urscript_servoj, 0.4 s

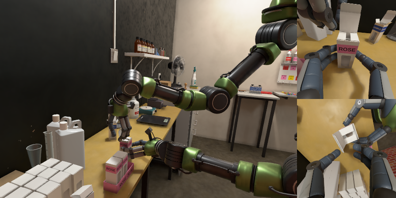R joints -32 39 68 -31 -81 -131, 662 76 118, 0 0 -100, -94 33 0, 31, tips 0 -24 145, 12 24 146, -12 24 146. L joints -18 -4 91 71 -25 25, 629 44 51, 97 -1 -26, -1 -100 0, 36, tips 0 26 145, 12 -27 146, -12 -27 147. Torso joints 566. Base. Camera 347 675 422, 30 -93 -21, -95 -31 5
servoj([-0.5586, 0.6835, 1.1805, -0.5364, -1.4108, -2.2818]) # right
rq_move(193) # right
set_thumb([0.000, -0.024, 0.145]) # right
set_index([0.012, 0.024, 0.146]) # right
set_middle([-0.012, 0.024, 0.146]) # right
servoj([-0.3085, -0.0777, 1.5801, 1.2465, -0.4281, 0.4363]) # left
rq_move(183) # left
set_thumb([0.000, 0.026, 0.145]) # left
set_index([0.012, -0.027, 0.146]) # left
set_middle([-0.012, -0.027, 0.147]) # left
set_torso([0.566])
set_base([0.000, 0.000, 0.0000])

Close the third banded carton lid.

servoj([-0.5041, 0.5393, 1.4796, -0.3327, -1.3959, -2.6691]) # right
rq_move(211) # right
set_thumb([0.000, -0.018, 0.145]) # right
set_index([0.012, 0.019, 0.146]) # right
set_middle([-0.012, 0.020, 0.146]) # right
servoj([-0.3086, -0.0773, 1.5790, 1.2475, -0.4277, 0.4356]) # left
rq_move(212) # left
set_thumb([0.000, 0.021, 0.144]) # left
set_index([0.012, -0.022, 0.146]) # left
set_middle([-0.012, -0.022, 0.146]) # left
set_base([0.000, 0.000, 0.0002])
